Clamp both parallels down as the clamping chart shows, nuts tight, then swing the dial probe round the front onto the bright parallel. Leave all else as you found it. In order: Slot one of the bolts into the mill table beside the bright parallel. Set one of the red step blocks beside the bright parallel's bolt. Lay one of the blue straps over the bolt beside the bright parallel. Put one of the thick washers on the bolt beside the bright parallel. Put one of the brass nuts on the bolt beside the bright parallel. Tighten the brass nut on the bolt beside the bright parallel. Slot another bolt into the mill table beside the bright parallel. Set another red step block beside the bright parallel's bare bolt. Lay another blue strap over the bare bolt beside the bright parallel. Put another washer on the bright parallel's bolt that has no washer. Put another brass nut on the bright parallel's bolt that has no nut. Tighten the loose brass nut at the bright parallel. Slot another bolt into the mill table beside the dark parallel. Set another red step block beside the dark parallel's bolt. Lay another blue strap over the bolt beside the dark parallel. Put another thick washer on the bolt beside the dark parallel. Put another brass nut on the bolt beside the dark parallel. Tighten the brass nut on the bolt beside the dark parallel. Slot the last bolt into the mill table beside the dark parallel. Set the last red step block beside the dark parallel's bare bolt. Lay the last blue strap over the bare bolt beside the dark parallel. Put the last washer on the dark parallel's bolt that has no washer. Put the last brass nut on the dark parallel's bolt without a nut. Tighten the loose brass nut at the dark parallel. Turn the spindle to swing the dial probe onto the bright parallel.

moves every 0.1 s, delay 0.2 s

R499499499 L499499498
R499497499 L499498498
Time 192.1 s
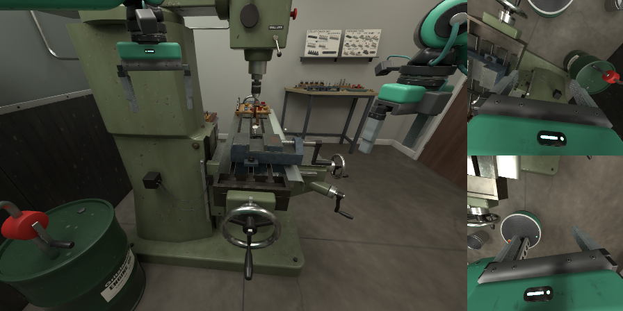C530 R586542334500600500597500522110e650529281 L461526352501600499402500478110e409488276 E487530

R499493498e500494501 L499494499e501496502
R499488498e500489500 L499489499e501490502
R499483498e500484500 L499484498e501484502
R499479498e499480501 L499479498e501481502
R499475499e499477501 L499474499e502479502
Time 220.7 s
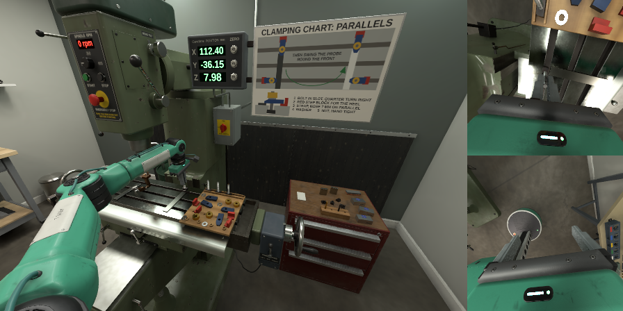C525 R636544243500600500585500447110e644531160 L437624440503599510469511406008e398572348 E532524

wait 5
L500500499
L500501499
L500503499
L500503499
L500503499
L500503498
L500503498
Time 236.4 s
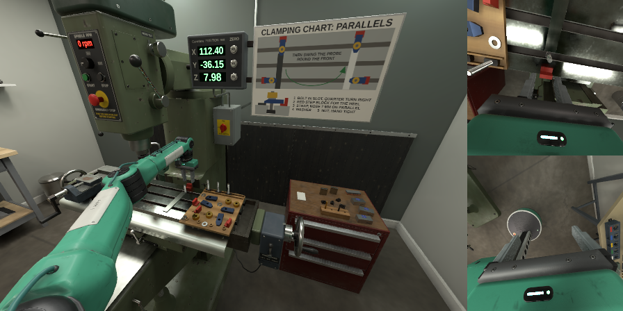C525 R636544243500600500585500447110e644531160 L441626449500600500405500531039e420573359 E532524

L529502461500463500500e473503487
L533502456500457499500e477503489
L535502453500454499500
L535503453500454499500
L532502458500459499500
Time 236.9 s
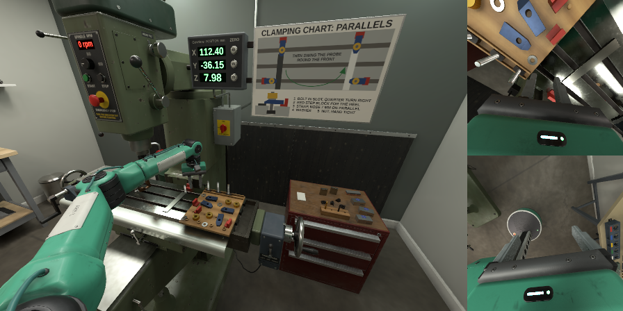C525 R636544243500600500585500447110e644531160 L456625430499600501405500469036e406573353 E532524

L527502464499465499500
L520501473499473499500
L514501481499482499500
L508501489500490499500
L503500495500495499500
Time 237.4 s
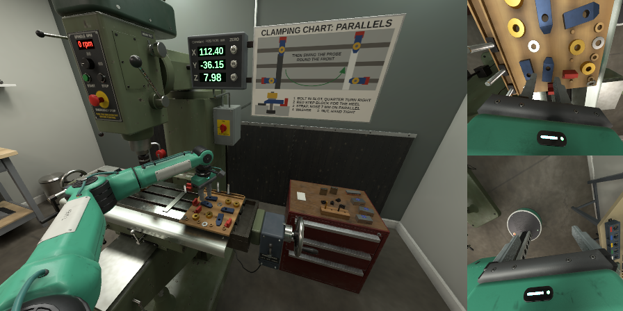C525 R636544243500600500585500447110e644531160 L471626411499600500445500417036e401576350 E532524

hold
L500499498
hold
hold
L500508499500501501500
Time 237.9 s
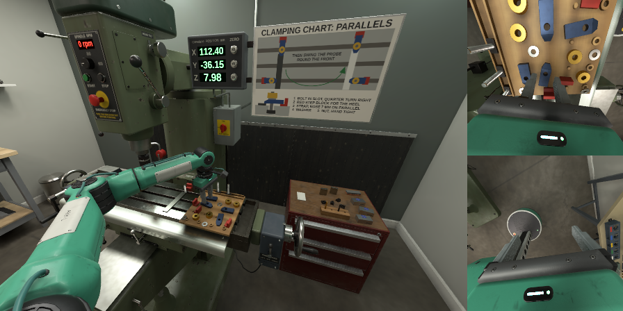C525 R636544243500600500585500447110e644531160 L472627410500600500448500414036e401576350 E532524

L500517498500502501500
L500519498
L500514499e502501501
L500508499
L499502499
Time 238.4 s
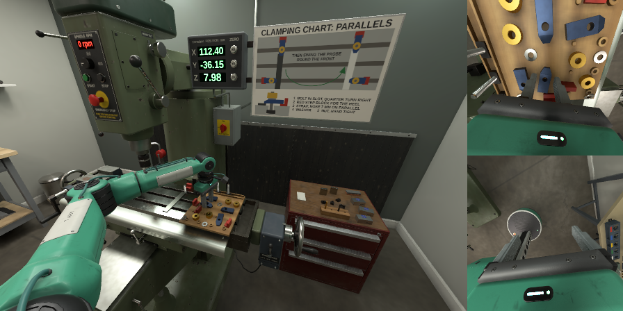C525 R636544243500600500585500447110e644531160 L472633409499600500447500415036e401578349 E532524

L499500499
hold
L500499500500500500464
hold
hold
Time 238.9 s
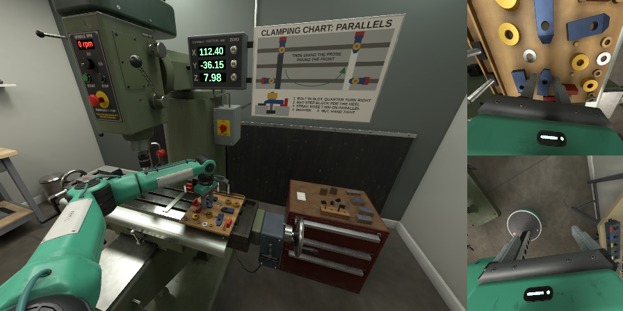C525 R636544243500600500585500447110e644532160 L472635410499600500447500415025e401578350 E532524

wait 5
L499499499
hold
L499499499
hold
hold
L499488499
L498478500500500499500
L493477505500502499500
L486483512500507500500
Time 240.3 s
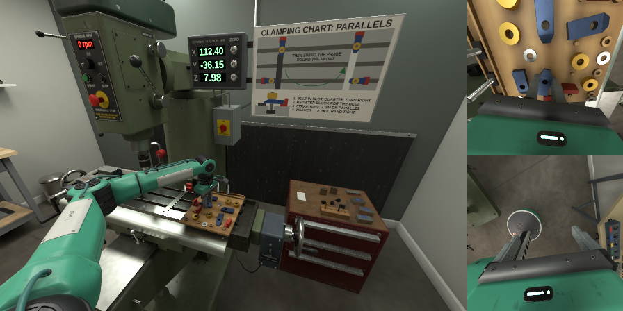C525 R636544243500600500585500447110e644531160 L472634410499600500447499415024e401577349 E532524

L477490522500519500500
L468495531500532500500
L460498537500541500500
L457498540501545500500
L457498540501546500500e512496507
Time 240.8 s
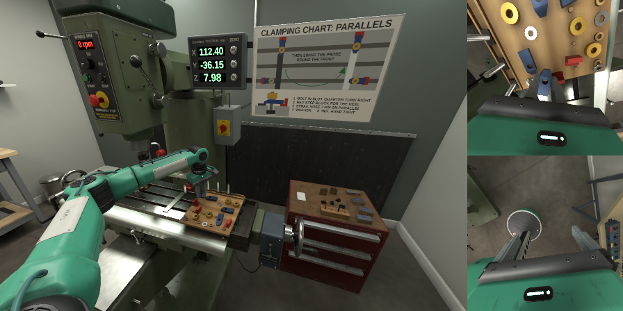C525 R636544243500600500585500447110e644532160 L462626419500600500426500433024e400575350 E532524

L460497537501543501500e517494510
L466497531501536501500
L472498526501530501500
L479498519501523501500
L485498512501516501500
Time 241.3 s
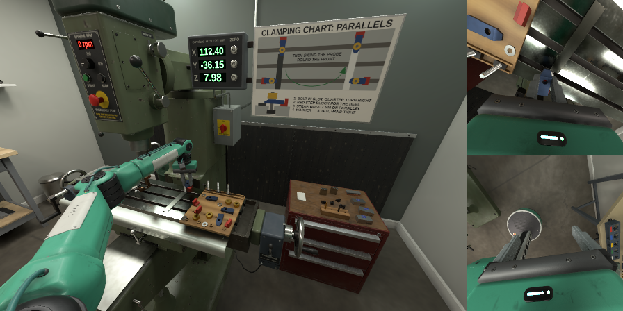C525 R636544243500600500585500447110e644532160 L439626441501600499401501511023e409573354 E532524

L492498506501509501500
hold
hold
hold
hold
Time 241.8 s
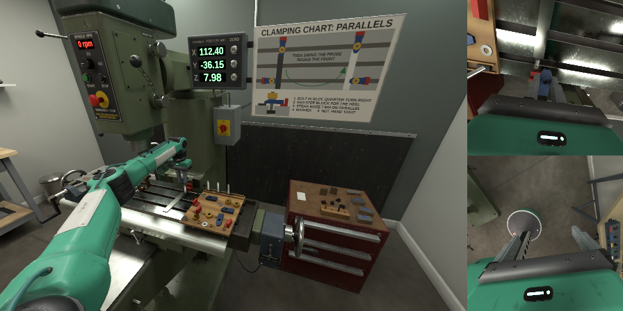C525 R636544243500600500585500447110e644532160 L434626446500600500405500531024e412572356 E532524

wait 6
L501498498
L501498496
L502498494
L502499494500500499500
L502499494
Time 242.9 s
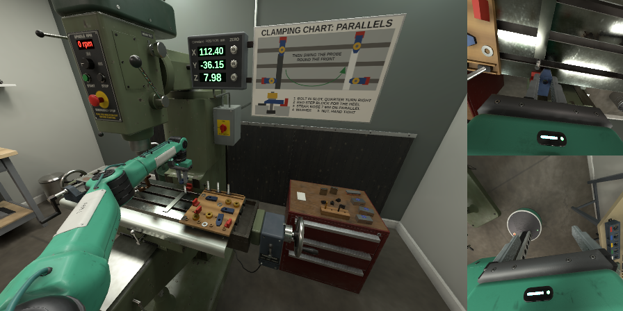C525 R636544243500600500585500447110e644532160 L434626446500600500405500531024e412572355 E532524

L502498494
L503498494
L503499495
L502499494
L502498494
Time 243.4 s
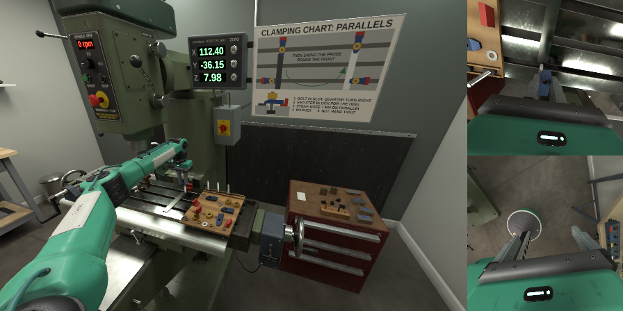C525 R636544243500600500585500447110e644532160 L436626443500600500405500531024e409573354 E532524

L502498494
L503499494
L502500494
L502500495
L502500496
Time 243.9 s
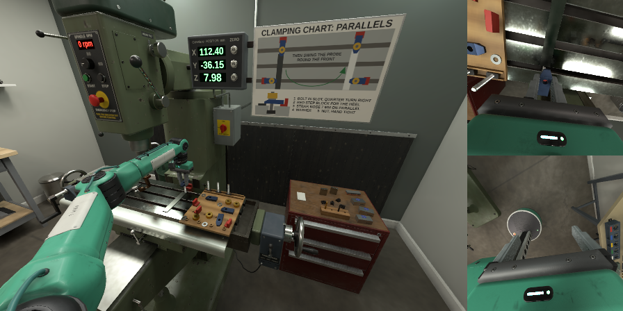C525 R636544243500600500585500447110e644532160 L437626441501600500405501531024e406573353 E532524

L501500498
L500500499
L500500500
L500500500
L500500500
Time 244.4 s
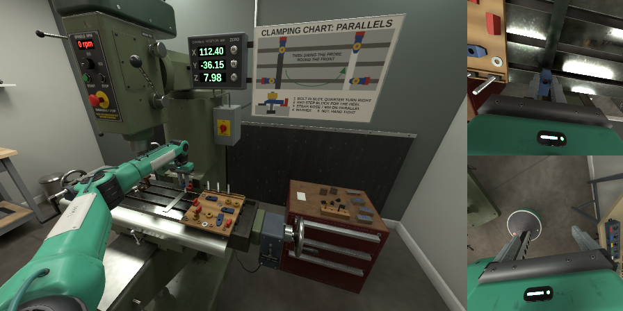C525 R636544243500600500585500447110e644532160 L437627440501600500405501531024e405574352 E532524

L500500499
L500501499
L500503499
L500503498
L500503498
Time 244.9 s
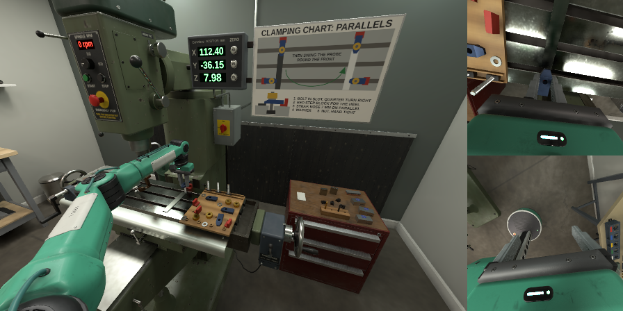C525 R636544243500600500585500447110e644532160 L437628440501600500405501531024e406574353 E532524

L499504498
L500504498
L500504499
L500504499
L500504499
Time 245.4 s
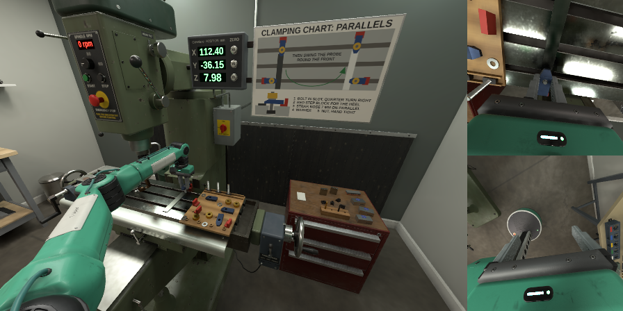C525 R636544243500600500585500447110e644532160 L438631440501600500405501531024e406575352 E532524

L500504499
L500504499
L500504498
L500504498
L500504499
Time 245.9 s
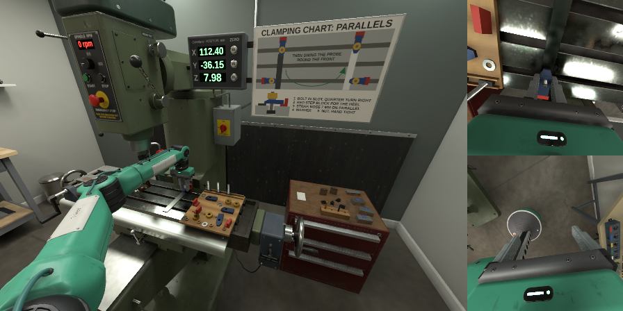C525 R636544243500600500585500447110e644532160 L437634440501600500405501531024e406576352 E532524

L500503499
L500502499
L500498499
hold
hold
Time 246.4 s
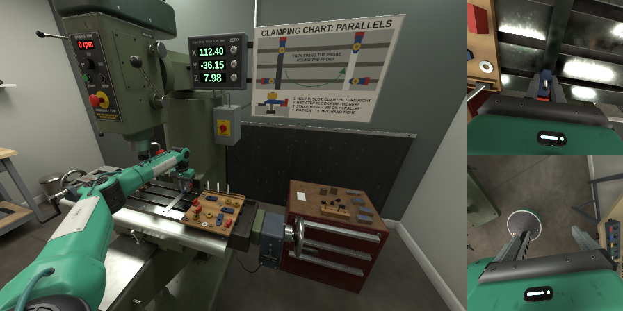C524 R636544243500600500585500447110e644532160 L437636440501600501405500531024e406577352 E532524

hold
hold
hold
L500499498500500500510
hold
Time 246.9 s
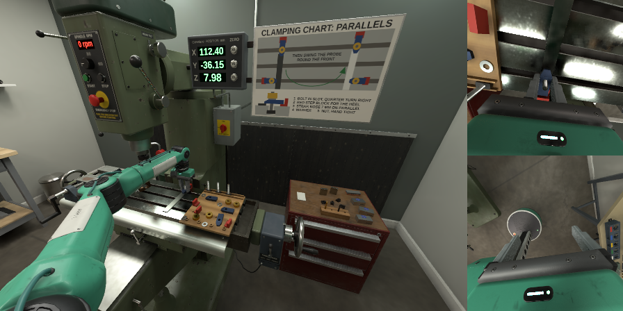C525 R636544243500600500585500447110e644532160 L438636440501600500405501531024e406577352 E532524

hold
hold
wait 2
L500488499
L500478500
L501473499
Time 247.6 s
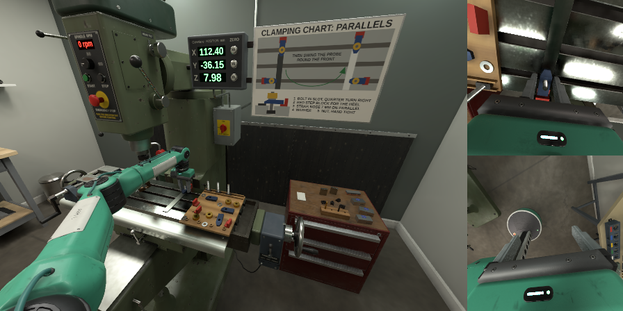C525 R636544243500600500585500447110e644532160 L438634440501600500405501531034e406577352 E532524

L504475497
L514483493500497500500
L524495489500493501500
L533501486500490501500
L538503484500489500500
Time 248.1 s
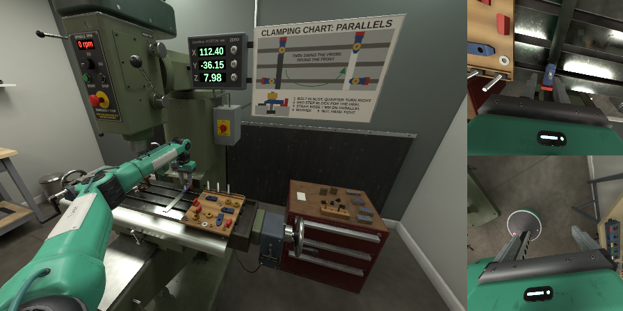C525 R636544243500600500585500447110e644532160 L442625439500600500404500528034e406574353 E532524

L537503484500489500500e507503502
L531502486500490500500e508500504
L523501490500493500500
L515500493500495499500
L508500495
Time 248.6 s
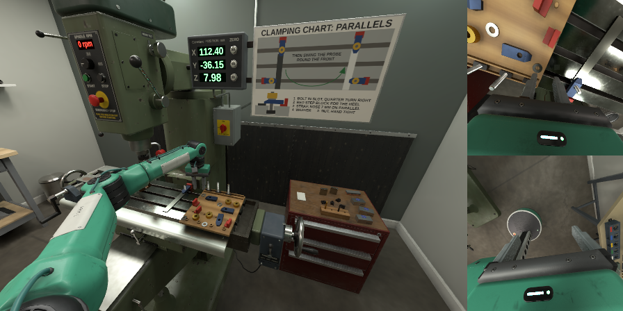C525 R636544243500600500585500447110e644531160 L460626431499600500400499509034e408575354 E532524

L503500497500499500500
hold
hold
L500499499
hold
L500500499
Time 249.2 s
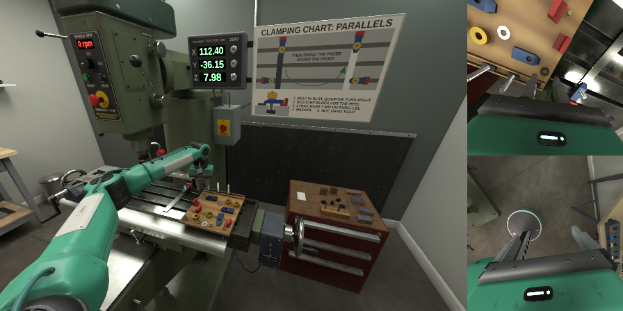C525 R636544243500600500585500447110e644531160 L463627430499600500400499506034e410576354 E532524

L500508498500500499500
L501516497
L501518497
L501514498
L500508499
L499503499
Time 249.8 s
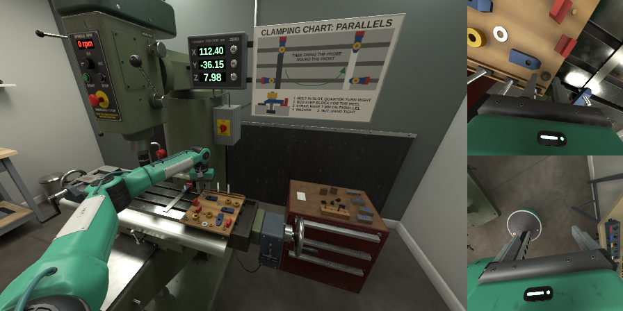C525 R636544243500600500585500447110e644531160 L464633429500600500400500506034e410578354 E532524

hold
L499499498500500500466
hold
L500499499
hold
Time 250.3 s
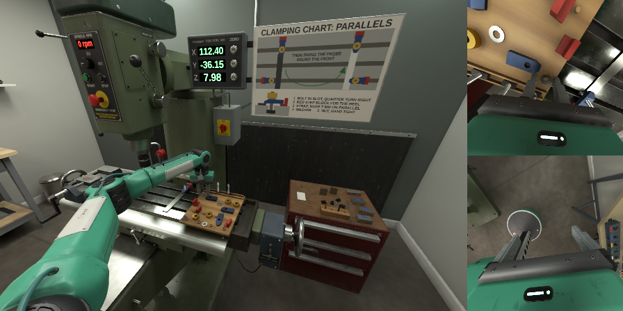C525 R636544243500600500585500447110e644531160 L464635429500600500400500506023e409579354 E532524

hold
hold
L499490499
L498481499
L494478502
L489481506
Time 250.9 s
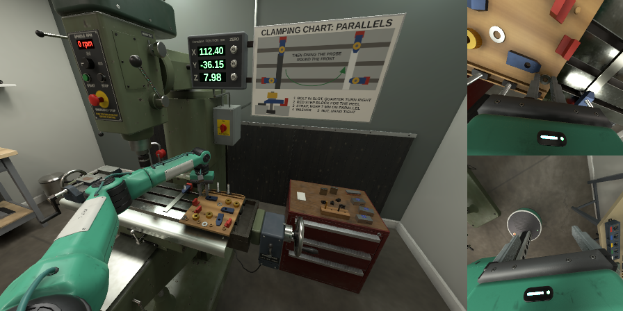C525 R636544243500600500585500447110e644531160 L464632429500600500400500506022e409578354 E532524

L479488511
L470495516501500500500
L464497520
L462498521e504493503
L467498518e507494505
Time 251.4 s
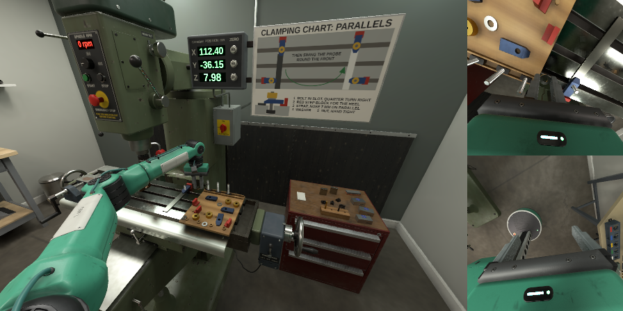C525 R636544243500600500585500447110e644531160 L453626435500600500400500506022e408575354 E532524

L473497514
L480498510
L485498507
L492499503
L497499500
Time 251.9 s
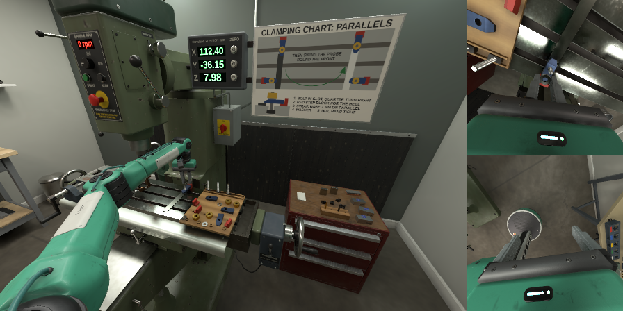C525 R636544243500600500585500447110e644531160 L439626444501600500400501506022e410574355 E532524

hold
hold
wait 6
L500499496
L500499494
L500499494499500500500
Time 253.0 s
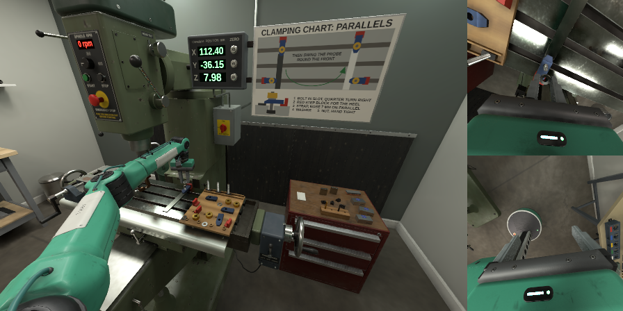C525 R636544243500600500585500447110e644531160 L437626444500600501400500506022e410574355 E532524

L500499494
L501499494
L500499494
L500499494
L500499494
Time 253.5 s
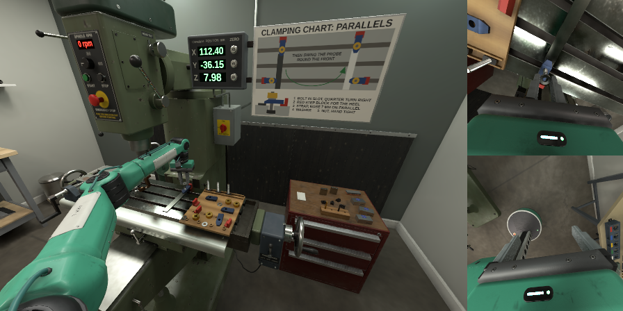C525 R636544243500600500585500447110e644531160 L437626442500600500400500506022e408574353 E532524

L500500494
L500500495
L499501498
L500501500
L500501500
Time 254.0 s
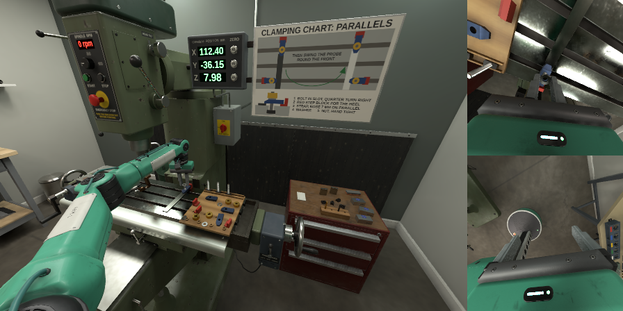C525 R636544243500600500585500447110e644531160 L437626440500600500400500505022e406574352 E532524

L500501500
hold
L500501499
L500501499
L500502499
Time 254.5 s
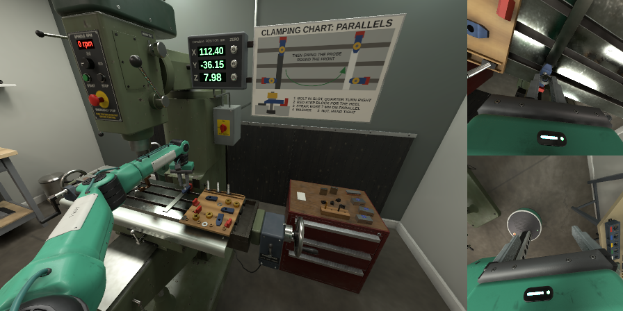C525 R636544243500600500585500447110e644531160 L437627440500600500400500506022e406575353 E532524

L500503498
L500504498
L499504498
L500504499
L500505499
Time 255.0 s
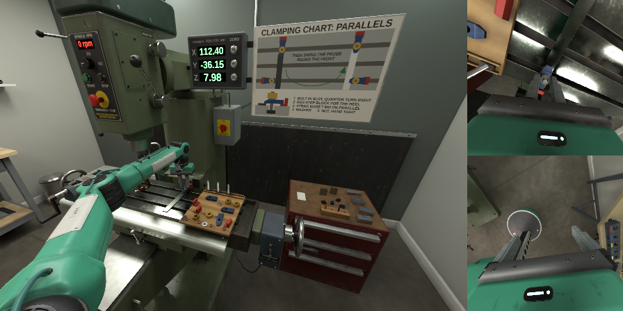C525 R636544243500600500585500447110e644531160 L437630440500600500400500506022e406576352 E532524

L500505499
L500505498
L500503498
L499502499
hold
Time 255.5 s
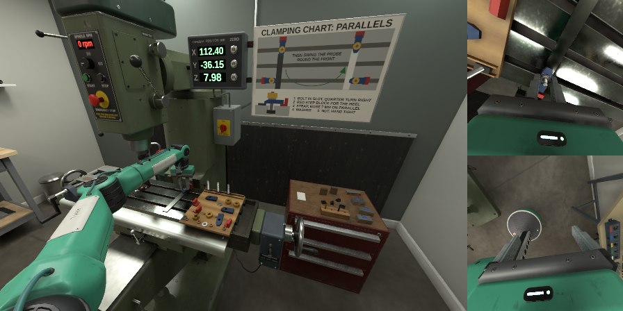C525 R636544243500600500585500447110e644531160 L438633440500600500400500506022e406577352 E532524

L500499499
hold
hold
hold
hold
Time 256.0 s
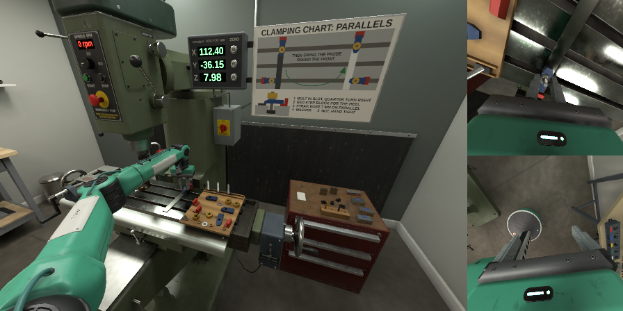C525 R636544243500600500585500447110e644531160 L438633440500600500400500506022e406577352 E532524

hold
L499499499500500500511
hold
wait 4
L500488498
L502478498
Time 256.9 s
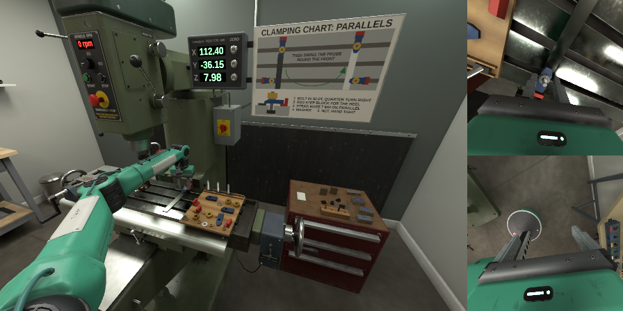C525 R636544243500600500585500447110e644531160 L437633440500600500400500506033e406577352 E532524

L506477496500499500500
L512484493500498500500
L523491488500496500500
L534497483500493500503
L544501479500490500500
